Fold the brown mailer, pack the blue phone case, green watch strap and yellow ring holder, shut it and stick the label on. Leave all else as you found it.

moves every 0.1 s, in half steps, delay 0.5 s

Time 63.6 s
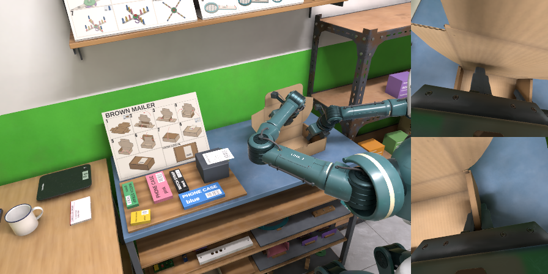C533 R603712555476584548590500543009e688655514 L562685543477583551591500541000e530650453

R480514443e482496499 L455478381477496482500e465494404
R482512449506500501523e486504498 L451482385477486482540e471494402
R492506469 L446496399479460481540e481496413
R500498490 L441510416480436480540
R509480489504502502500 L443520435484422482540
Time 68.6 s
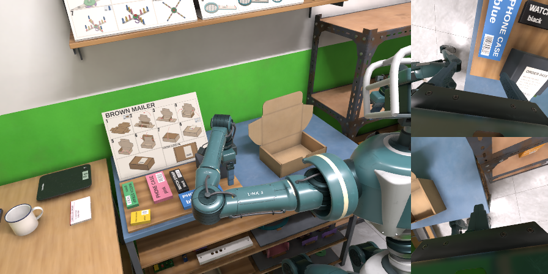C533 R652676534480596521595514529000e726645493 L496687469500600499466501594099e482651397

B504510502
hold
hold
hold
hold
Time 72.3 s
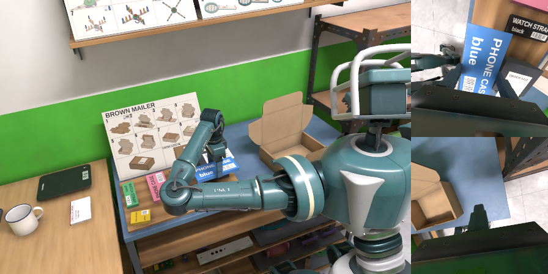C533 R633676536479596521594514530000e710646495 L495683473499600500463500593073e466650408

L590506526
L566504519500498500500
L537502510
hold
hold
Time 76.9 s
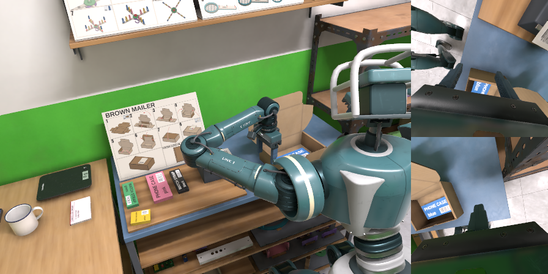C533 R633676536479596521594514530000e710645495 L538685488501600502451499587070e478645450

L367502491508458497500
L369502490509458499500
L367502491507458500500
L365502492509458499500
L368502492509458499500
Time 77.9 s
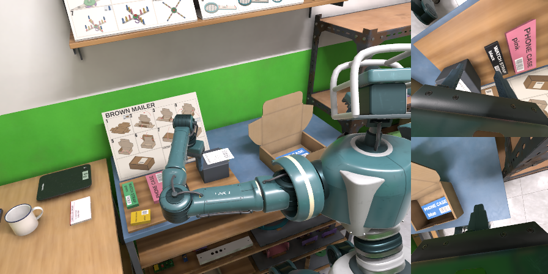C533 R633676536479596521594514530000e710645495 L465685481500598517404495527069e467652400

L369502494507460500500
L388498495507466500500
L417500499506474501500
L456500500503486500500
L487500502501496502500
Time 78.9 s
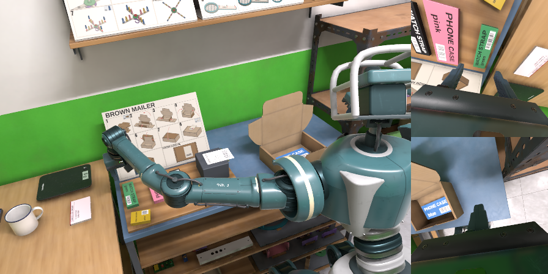C533 R633676536479596521594514530000e710645495 L407686476491596526407501464069e466650412

L499534498
L496556495
L494568495
L495566494
L496556495
L499546498
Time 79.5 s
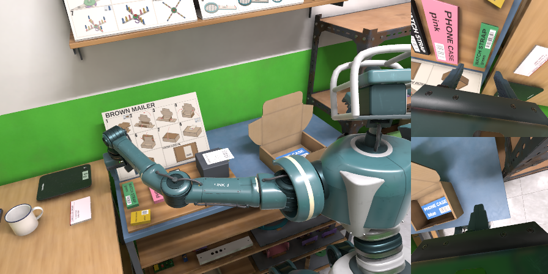C533 R633676536479596521594514530000e710645495 L406688476490596526407500464063e466651411

L500538500
L500528500500500500482
hold
hold
hold
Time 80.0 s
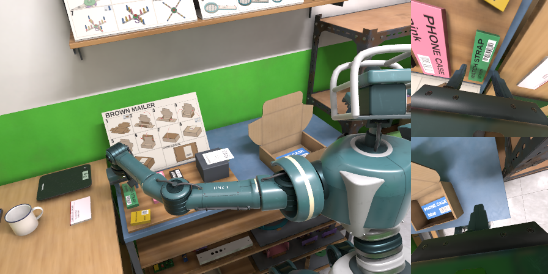C533 R633676536479596521594514530000e710645495 L405703475490596526407500464057e466655410

hold
hold
hold
hold
L500474500
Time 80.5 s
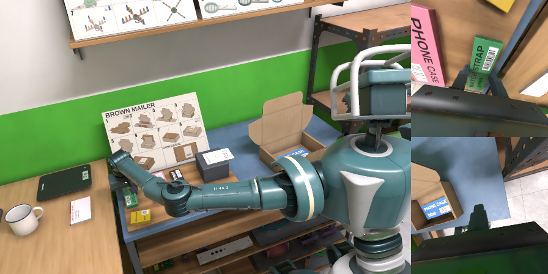C533 R633676536479596521594514530000e710645495 L405710475490596526407500464044e466656409

L500446500
L500414500
L508396501500504500500
L541400505500514500500
L578424508500524500500
L609460510499532498500
L630490512499540498500
L637506511499544498500
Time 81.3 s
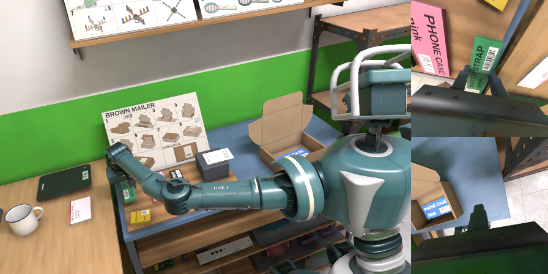C533 R633676536479596521594514530000e710645495 L405699475490596526407500464044e466654410

L640506512500544497500
L640506512500542497500
L640506512499542498500
L639506510498544497500
L640506512499544496500
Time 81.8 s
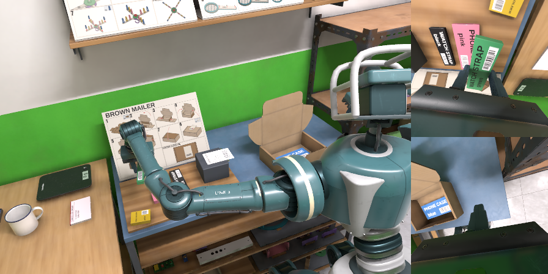C533 R633676536479596521594514530000e710645495 L428682477496596527401499488044e467651400

L640506512500544497500e498496521
L641506511499544498500e498494534
L640506509499544498500e499492546
L639506510499542496500
L636504510500542497500
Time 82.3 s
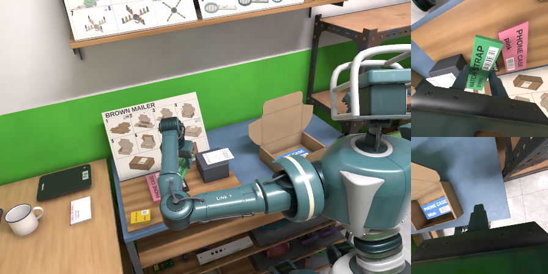C533 R633676536479596521594514530000e710645495 L465682481507596527404499528044e468652394

L639506510499544498500
L639506510499544498500
L630504509499540498500e517492604
L611502506500534497500e524486591
L585502505500526497500e522492571
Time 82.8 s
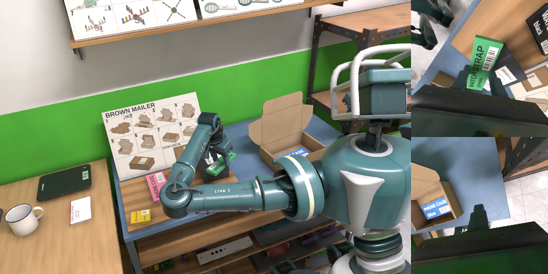C533 R633676536479596521594514530000e710645495 L502683484517596522423499563044e466650405

L547502503499516498500
hold
hold
hold
L522502513
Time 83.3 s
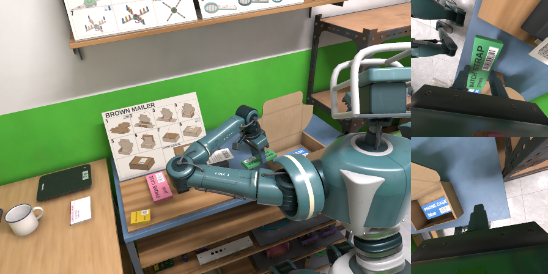C533 R633676536479596521594514530000e710645495 L537685487523596513452500588044e469648431

L547504527
L570508538
L580508545502500499500
L583508549
L579510551e563494576
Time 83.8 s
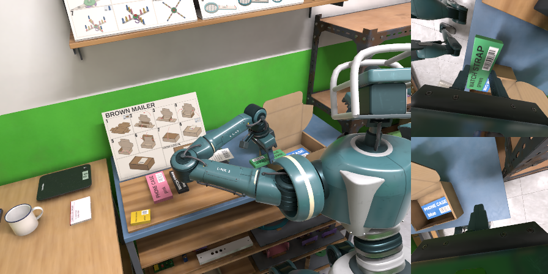C533 R633676536479596521594514530000e710645495 L543685488525596511458500591044e471648436

L568514559e559496564
L554516567e556498553
L539520570e548504542
L528524569e543516535
L515542544e524522520
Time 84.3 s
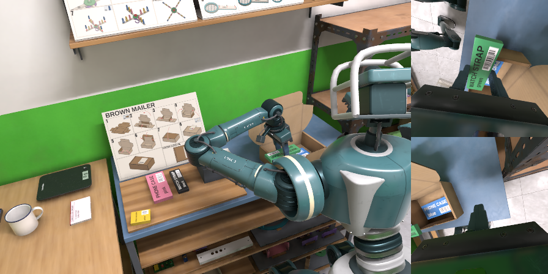C533 R633676536479596521594514530000e710645495 L562687498525596511458501591044e483648457

L504556519e508528507
L499560506
L498554501
L500542500
L500526500
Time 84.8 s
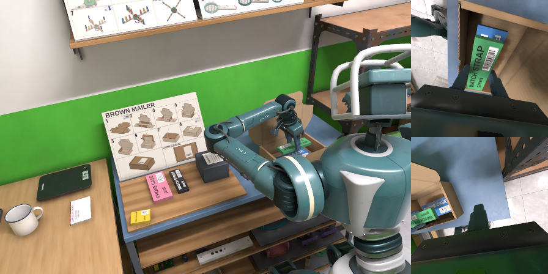C533 R633676536479596521594514530000e710645495 L575692516525596511458501591044e497649471

L500514500
L499506498500500500512
hold
hold
hold
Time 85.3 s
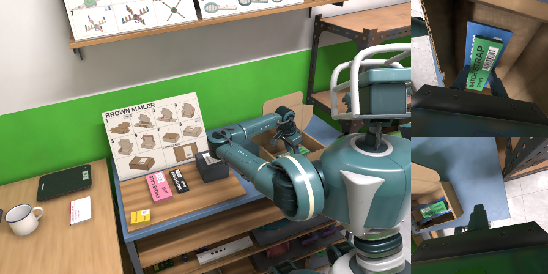C533 R633676536479596521594514530000e710645495 L576706519525596511458500591044e498656472

hold
hold
L500470500
L499442498
L494424485
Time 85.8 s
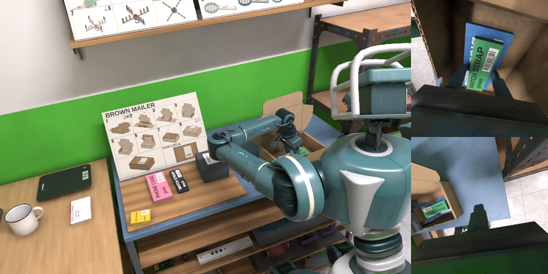C533 R633676536479596521594514530000e710645495 L576708519525596512458500591056e498657472

L486422463
L465436432
L443458408
L418474411
L399482426498498501522
L387486437498492501500e422496383
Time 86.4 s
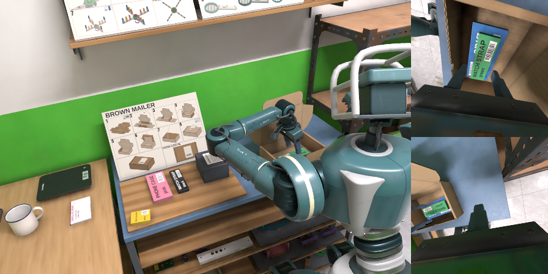C533 R633676536479596521594514530000e710645495 L575695516525596512458500591056e497652471

L382490443498480501500
L381494448498460501500
L377498454497440500500
L373502459497424500500
L370502461498414501500
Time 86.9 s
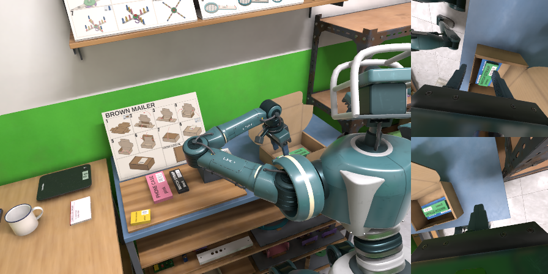C533 R633676536479596521594514530000e711645495 L551685493525596513456499590067e475647445

L370502461500412503500
L369504460501412502500
L368504458500410500500
L367502456498410501500
L368502458498410501500
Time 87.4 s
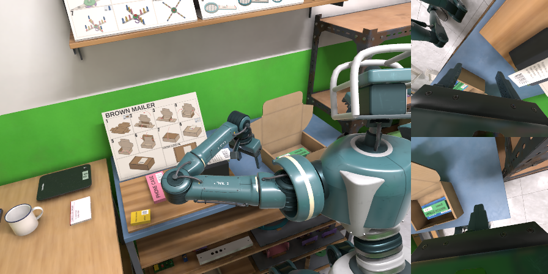C533 R633676536479596521594514530000e710645495 L521684481516596523418500557078e466649415

L367504456498410501500
L368504455500412503500e511506465
L367502454500410503500e508506477
L369502452498410501500e501502492
L371502453498412501500e498500501
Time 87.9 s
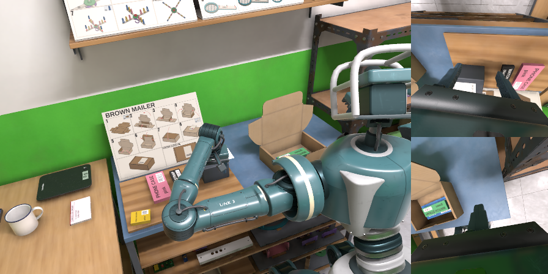C533 R633676536479596521594514530000e710645495 L485685469494596527403501477078e470652385

L371502453500412503500e494500512
L377502454500416503500
L397502461500428503500
L422502471500444503500
L457502485498470501500
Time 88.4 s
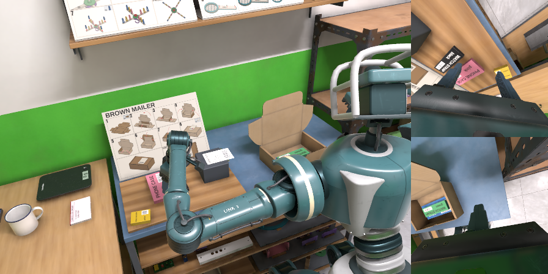C533 R633676536479596521594514530000e710645495 L450685456477596513452500412078e473652376

hold
hold
L500500500
L500504500501500502488
L497524500
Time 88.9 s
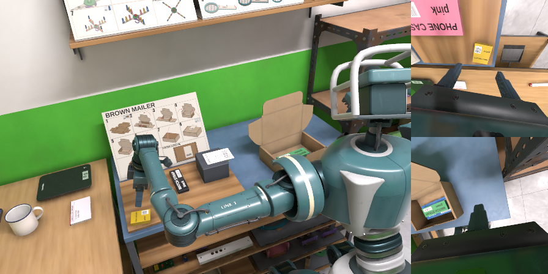C533 R633676536479596521594514530000e710645495 L423686445473596496516500401078e471652381

L496546498
L496564495
L496568495
L496560495
L498550497
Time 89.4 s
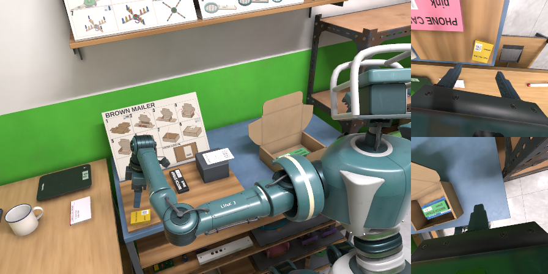C533 R633676536479596521594514530000e710645495 L423687445473596496517500401073e471652382

L500542500
L501534502500500500482
L500520500
hold
hold
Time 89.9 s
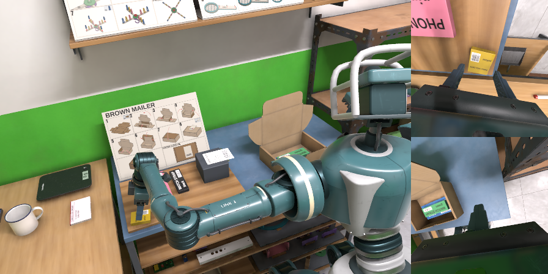C533 R633676536479596521594514530000e710645495 L422703444473596495517500401066e472652379

hold
hold
L500474500
L500444500
L500412503
L506392505499504498500
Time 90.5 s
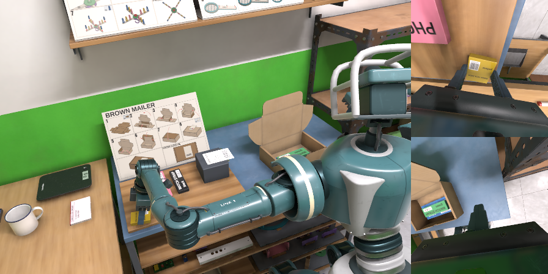C533 R633676536479596521594514530000e710645495 L422709444473596495517500401053e472652379

L542402517499528498500e497504502
L580430531500556500500e502506489
L609462544500576500500e505504484
L625492550499586498500e505502484
L634506551499592498500e505502489
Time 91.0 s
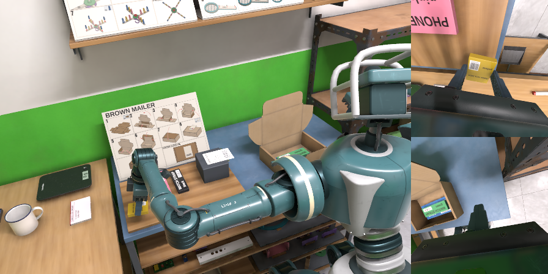C533 R633676536479596521594514530000e710645495 L422695444473596496517500401053e472651379

L637508551499592498500e502502499
L637506551500592497500e494500509
L638506550500592497500e490498524
L640506549500594497500e485496541
L639506547500592497500
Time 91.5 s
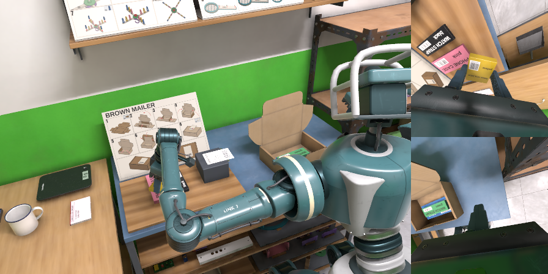C533 R633676536479596521594514530000e710645495 L447682455475596512456500410053e473652377

L639508547499592498500
L637506546499592498500
L639506545500592497500
L639506542499592496500e493490619
L637506541498592497500e502488632
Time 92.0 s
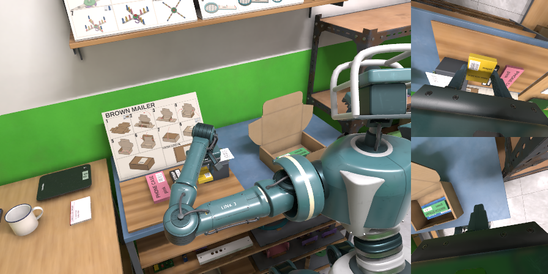C533 R633676536479596521594514530000e710645495 L484683468492596527403499475053e471652382

L631504540499588498500e517486639
L614504533500576497500
L584502523500558497500
L547502513500532497500
L515502504502510499500
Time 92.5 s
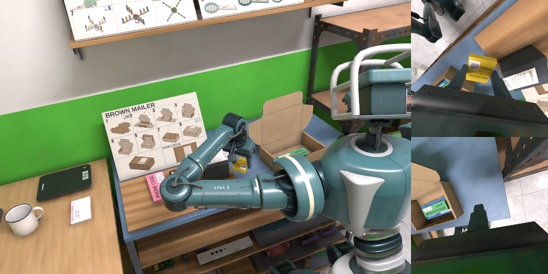C533 R633676536479596521594514530000e710645495 L521684481515596522418500557053e466650408

hold
L500500500
L505500504
L525502514
L550506528
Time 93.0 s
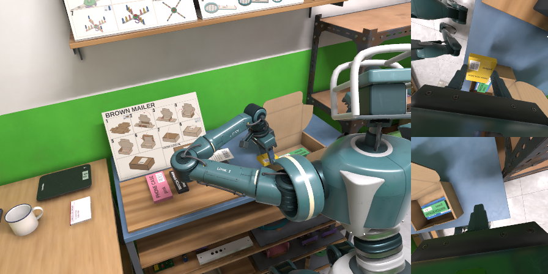C533 R633676536479596521594514530000e710645495 L543685488525596511458500591053e471648436

L574508540
L587510548
L589512554
L584512557e567490578
L567514568e560496562
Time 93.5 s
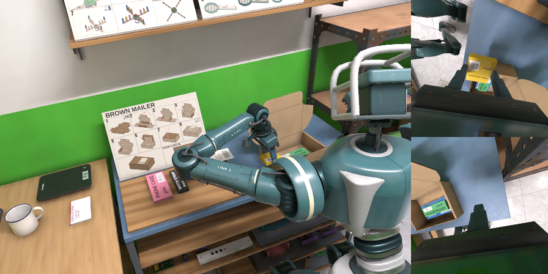C533 R633676536479596521594514530000e710645495 L547685490525596511458500591053e472648439

L549518573
L532530568
L521540556
L509550533
L501556512
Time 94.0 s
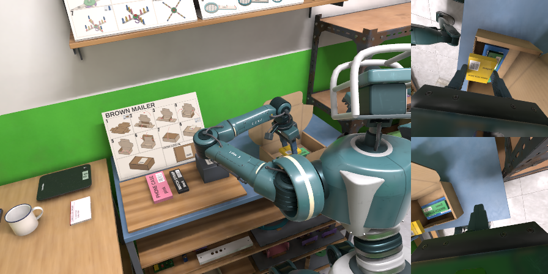C533 R633676536479596521594514530000e710645495 L570688505525596511459500591053e488647462

L498548501
L500532500
L500516500
L499506498500500500512
hold
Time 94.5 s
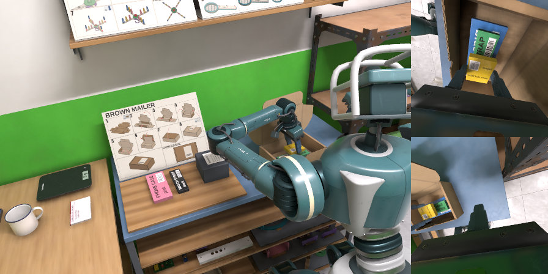C533 R633676536479596521594514530000e710645495 L576699519525596511458500591053e499651472

hold
hold
hold
hold
hold
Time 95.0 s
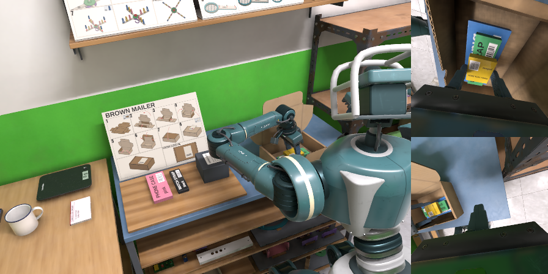C533 R633676536479596521594514530000e710645495 L576704519525596512458500591059e498655472

R479512491506498498536 L500474500
R455524479513496498500 L499448498501502502500
R431536466520492497500 L485438483508518507500
R413544459525490497500 L470438465517540513500
R404548456526490498500 L452452451524556520500
R405552458526490498500 L443466442530568525460
R426556477519492499500 L435472448532572526460
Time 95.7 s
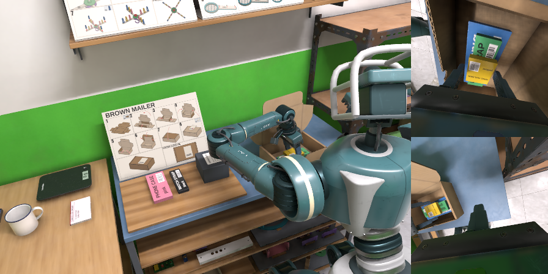C533 R630678535480595524594512532006e709645497 L576701519525596512458500591065e498652472

R453558500512494499500e455520530 L426472463532572526460
R474556519e476522515 L409474490532572526460
R485550523e486524508 L393476513530572525460
R489544523e492522503 L390478526528568524467
R493538520500500500464e497518502 L394480531528564524500
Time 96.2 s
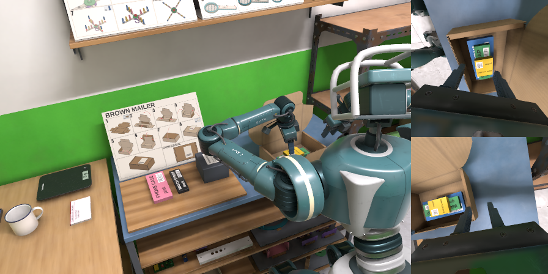C533 R609690525480589541591502540036e695647509 L567688508517596521499479598060e490646464

R497522512 L414484525524552520500
L440488516517536513500
R500500500 L469492508509520509500
R500502500 L491498504
R500506500
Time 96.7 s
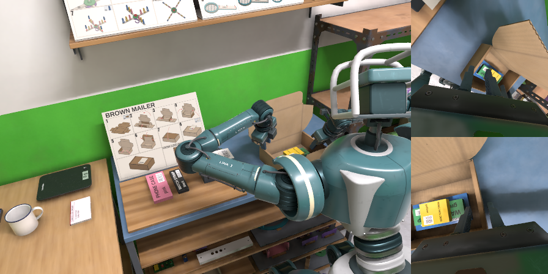C533 R601704528479587545591500543036e687653514 L541681507515591539564461566025e473646441

R500512500
R500514500
hold
hold
hold
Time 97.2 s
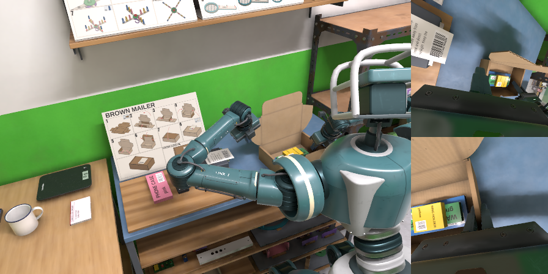C533 R600707530479587545591500543009e686654514 L527678510517587546584463539000e469648430

hold
hold
hold
L500500503
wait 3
L488506524496502495500
L476512545495504489500
L469516555492506486500
L469516560492506486500
L479520563495504489500e513506535
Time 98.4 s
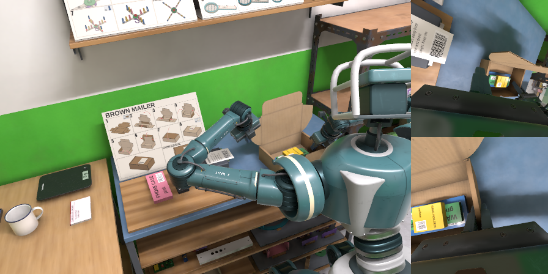C533 R600707530479587545591500542009e686655514 L527678511517587546584463539000e469648430

L494522559497504490500
L517518547501502492500
L538514534505498494500
L542508514509494499500
L536504496514494502500
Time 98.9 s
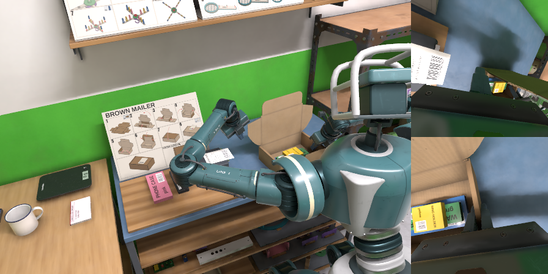C533 R600707530479587545591500542009e686655514 L520682523528587540581456538000e470651435

L529502482516492505500
L522502472515490507500
L520502463515490507500
L524500458513492508500
L528500457507494510500
